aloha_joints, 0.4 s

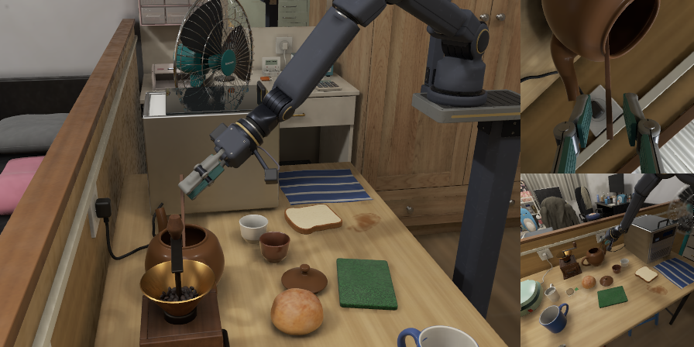R joints -32 61 -18 86 -17 -21 81, 739 224 171, 77 26 -59, 22 76 61, 32. Camera 761 1134 582, -15 -91 -39, -99 16 0
[-0.562, 1.060, -0.321, 1.503, -0.291, -0.358, 1.405, 0.33]

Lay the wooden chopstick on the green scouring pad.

[-0.562, 1.060, -0.321, 1.503, -0.291, -0.359, 1.406, 0.00]
